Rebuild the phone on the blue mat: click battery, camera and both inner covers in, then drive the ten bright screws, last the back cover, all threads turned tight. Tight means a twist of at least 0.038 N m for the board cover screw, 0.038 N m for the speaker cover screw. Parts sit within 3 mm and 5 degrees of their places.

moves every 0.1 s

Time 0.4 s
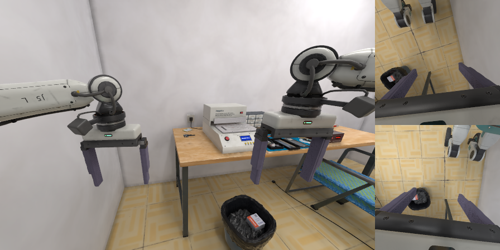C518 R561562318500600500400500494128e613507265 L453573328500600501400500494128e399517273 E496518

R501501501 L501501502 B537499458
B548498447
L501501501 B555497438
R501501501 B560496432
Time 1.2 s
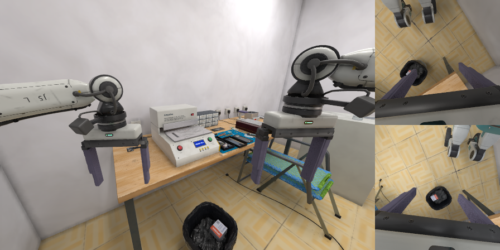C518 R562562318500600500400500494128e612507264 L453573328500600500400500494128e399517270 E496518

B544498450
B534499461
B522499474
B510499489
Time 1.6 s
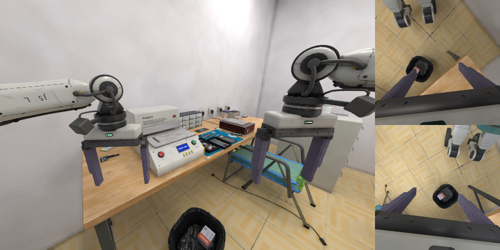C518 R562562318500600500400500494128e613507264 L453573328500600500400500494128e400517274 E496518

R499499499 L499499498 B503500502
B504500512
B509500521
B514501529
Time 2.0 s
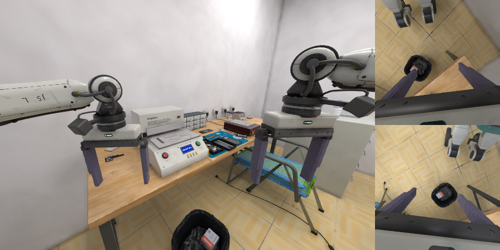C518 R561562318500600500400500494128e613507265 L453573328500600500400500494128e400517276 E496518

R499501501 L499500500 B518501537
B522501546
R499500501 B525501554
B528501560
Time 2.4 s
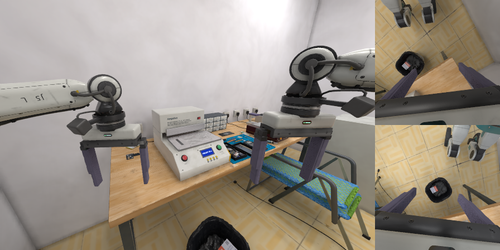C518 R561562318500600500400500494128e614507261 L452573327500600500400500494128e401517276 E496518

L499501500 B531502565
B533502570
B534502574
L499500500 B536503577
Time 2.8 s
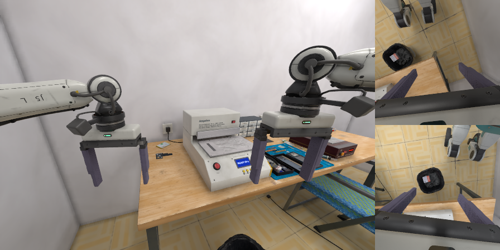C518 R561562318500600500400500494128e615507260 L452573327500600500400500494128e401517276 E496518

B537503579
B537503580
R499500500 B536503579
B536503578
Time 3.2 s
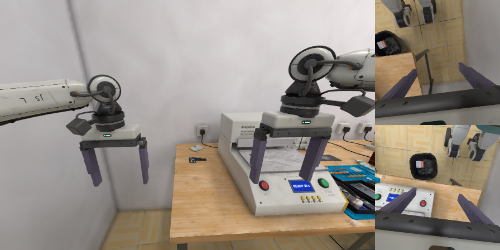C518 R561562318500600500400500494128e613507265 L452573327500600500400500494128e399517275 E496518

B535502576
B533502572
B531502567
B529502562
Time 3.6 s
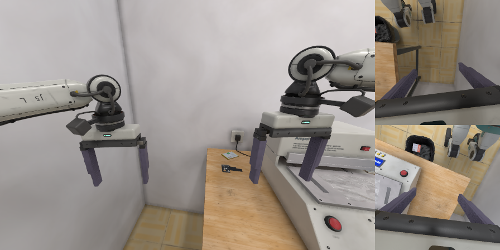C518 R561562318500600500400500494128e613507265 L452573327500600500400500494128e399517275 E496518

B526501556
R501500499 B523501549
L501499499 B519501542
B515501533
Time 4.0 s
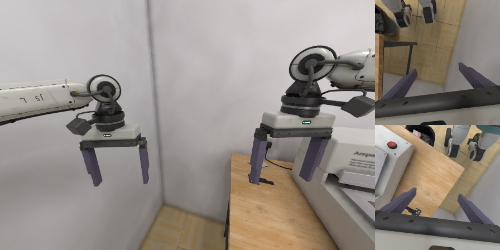C518 R561562318500600500400500494128e614507263 L452573327500600500400500493128e400517275 E496518

L501500500 B511500524
B507500516
R502500499 L501500500
hold
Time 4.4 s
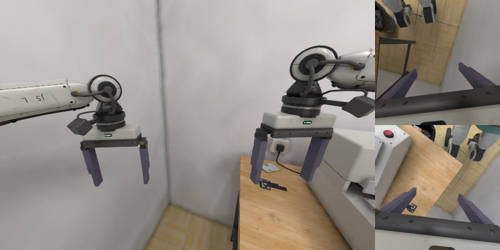C518 R561562318500600500400500494128e613507265 L453573327500600500400500494128e400517275 E496518

hold
hold
hold
B503500500
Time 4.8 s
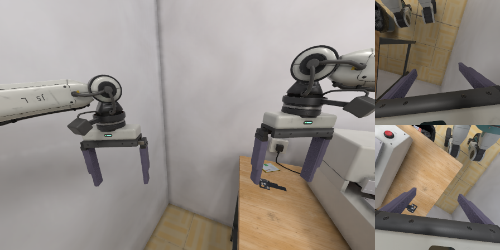C518 R561562318500600500400500494128e613507265 L453573327500600500400500494128e400517275 E496518

B511500500
B519500500
B519500500
hold
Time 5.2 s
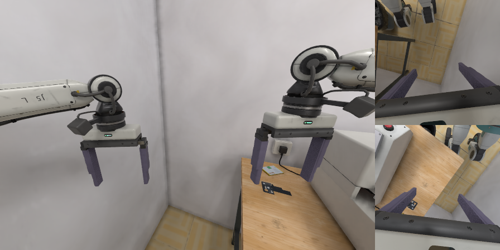C518 R561563318500600500400500494128e613507264 L453573327500600500400500493128e400517274 E496518

hold
hold
hold
hold
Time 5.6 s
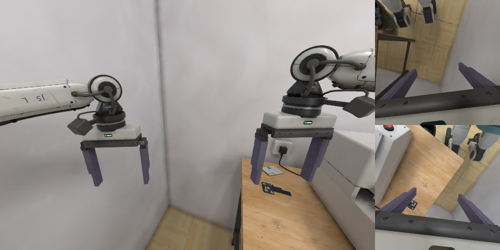C518 R561562318500600500400500494128e613507265 L453573327500600500400500494128e400517275 E496518

hold
R511514517500519500460
R522529534500539500460
R527536540500546500460
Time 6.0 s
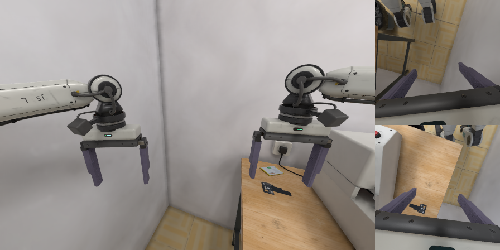C518 R568571327500600499405500531128e613509267 L453573327500600500400500494128e399517275 E496518

R527535539500546500500e499518517
R527534539501545500500e500523519
R527534540501545499473e498524520
R527534540501546499500e494522521
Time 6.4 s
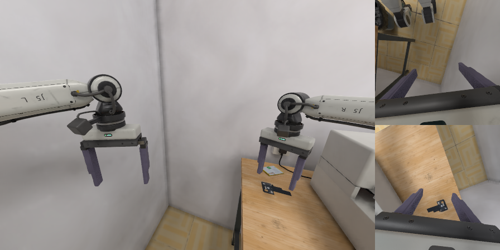C518 R580586344500600499447501585088e612518276 L453573327500600500400500494128e399517275 E496518

R526535540501546499500
R526535540501546500500
R526534540501545500500e482525525
R524535536501541499500e480529525
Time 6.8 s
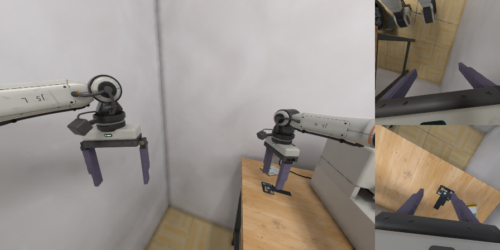C518 R591601361499600498513502599084e605528287 L453573327500600500400500494128e400517275 E496518

R519536530501535499500e479528522
R511533519502521499500e487520513
R504527508
R500518502
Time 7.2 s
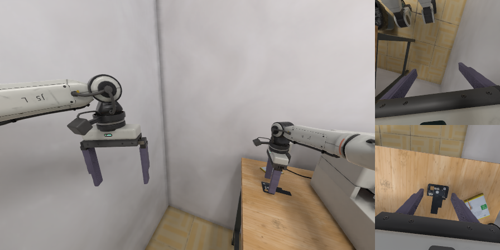C518 R595614368500600499538500592084e599537294 L453573327500600500400500494128e400517275 E496518

R500511501
R500505501
hold
hold
hold
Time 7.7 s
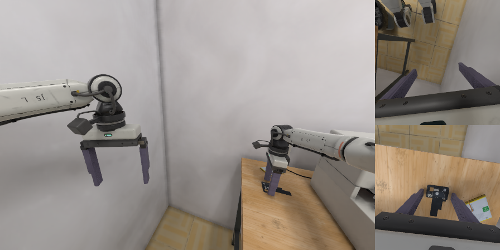C518 R595616368500600500538500593084e600539293 L453573327500600500400500494128e400517275 E496518

R498503500
R497507500500500500497
R497506500
hold
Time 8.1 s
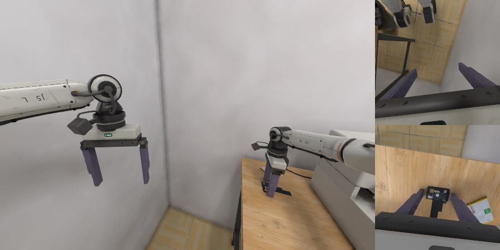C518 R595618368500600500538500593084e599539294 L453573327500600500400500494128e400517275 E496518

hold
hold
R500501501500500500497
hold
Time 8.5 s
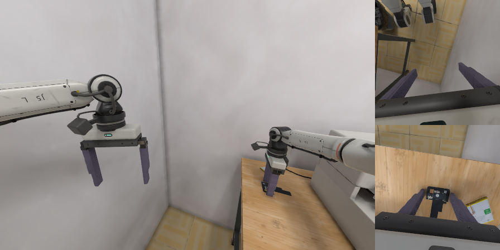C518 R594618368500600500538500593078e599540294 L453573327500600500400500494128e400517275 E496518

R500501501500500500497
hold
R500501500500500500497
hold
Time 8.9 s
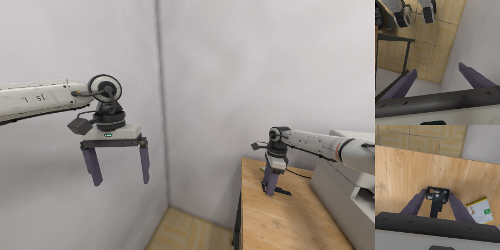C518 R594618368500600500538500593072e599540294 L453573327500600500400500494128e400517275 E496518

R500501500500500500497
hold
R500501500500500500497
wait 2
R501500500
R501496500
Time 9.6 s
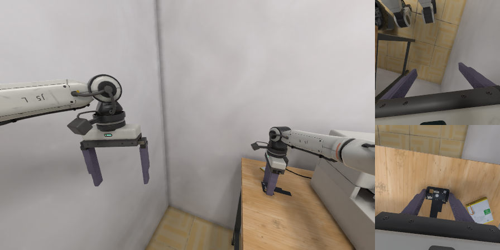C518 R594618368500600500538500593070e599540294 L453573327500600500400500494128e400517275 E496518

R501491500
R500486500
R500485500
R500488500
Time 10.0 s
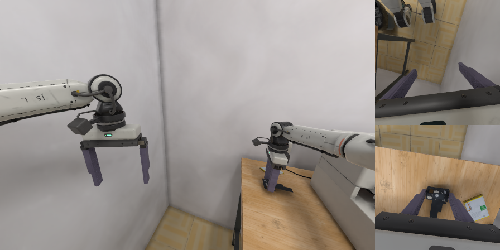C518 R595612368500600500538500593070e599537294 L453573327500600500400500494128e400517275 E496518

R500492500
R500496500
hold
hold
hold
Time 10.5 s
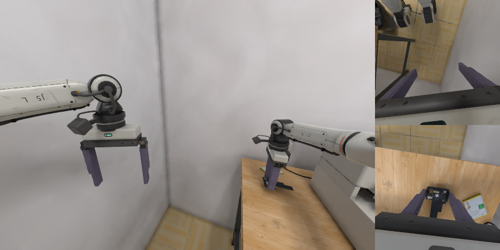C518 R595611368500600500538500593070e599536293 L453573327500600500400500494128e400517275 E496518

R493477493
R487454485
R483446480
R480453476499502501500
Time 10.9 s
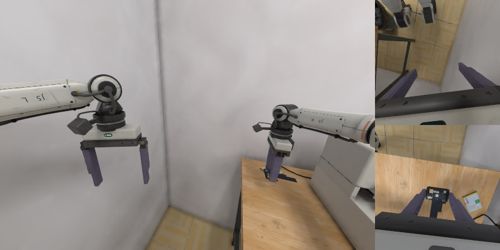C518 R589593362501600501538499592070e603527288 L453573327500600500400500494128e400517275 E496518

R474462469499512501500e511473480
R469471462499523500500
R465480459499527500500
R463487457499528501500
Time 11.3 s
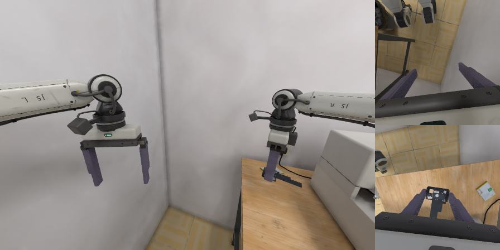C518 R575581345501600501566499575070e608517279 L453573327500600500400500494128e400517275 E496518

R463489456499528501500
R463489456499528501500
R462489456499528501500e499481486
R462489456499528501500
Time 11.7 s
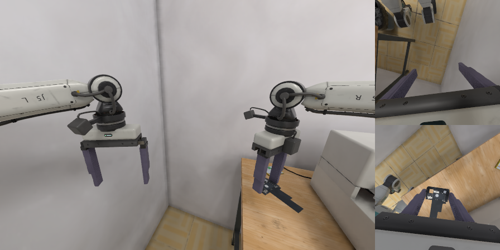C518 R560577328500600501589499546070e610510271 L453573327500600500400500494128e400517275 E496518

R462489456499528501500
R463490457499528501500
R467491462499525501500
R472492469499520501500e491490497
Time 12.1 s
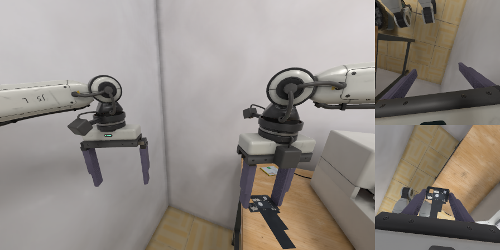C518 R544572308500600501600500503070e607502267 L453573327500600500400500494128e400517275 E496518

R480494479499514501500e493495501
R488497487499509500500
R494499494
hold
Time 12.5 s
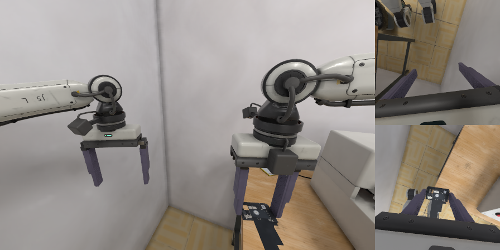C518 R539570303500600500600500492070e605499266 L453573327500600500400500494128e400517275 E496518

R500500500499500501500
hold
hold
R500500501 B500500496
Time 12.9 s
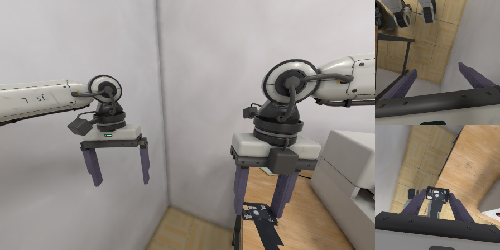C518 R539570303500600499600500492070e605500266 L453573327500600500400500494128e400517275 E496518

B500500490
B500500483
R500500500501500500500 B500500475
R501500500 L501500500 B500500468
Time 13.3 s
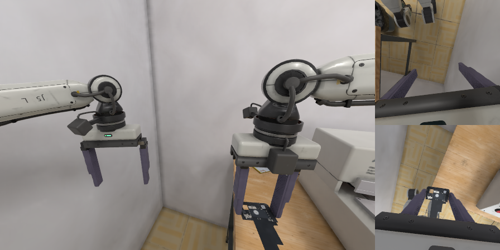C518 R539570303500600500600500492070e604500268 L453573327500600500400500494128e399517274 E496518

B500500462
B500500456
B500500450
R500500499 B500500444
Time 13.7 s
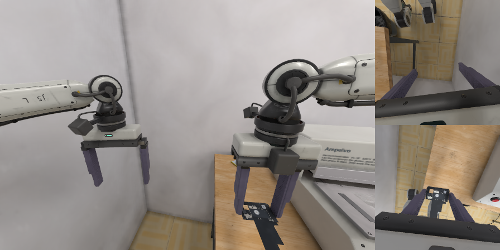C518 R539570303500600500600500492070e604500268 L453573327500600500400500494128e398517273 E496518

L501500500 B500500439
B500500434
B500500430
B500500427
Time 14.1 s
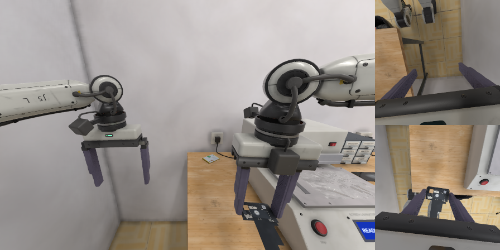C518 R539570303500600500600500492070e604500269 L453573327500600500400500494128e398517273 E496518

R501500500 B500500424
L500500501 B500500421
B500500419
B500500418
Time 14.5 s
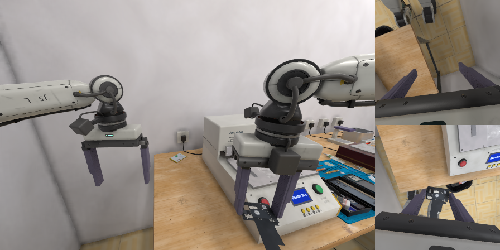C518 R540570303499600500600501492070e604500269 L453573328500600500400500494128e398517272 E496518

B500500418
B500500418
R500500500500501499500 B500500419
B500500420
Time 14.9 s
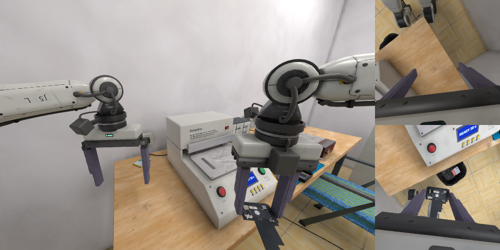C518 R540570303500600500600500491070e603500269 L453573328500600500400500494128e398517272 E496518

B500500422
B500500425
B500500428
B500500431
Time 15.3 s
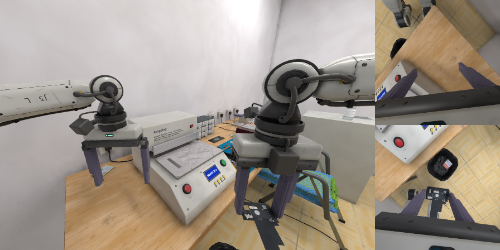C518 R540570303500600500600500491070e604500269 L453573328500600500400500494128e398517273 E496518

B500500436
B500500441
R499499500 B500500446
B500500452
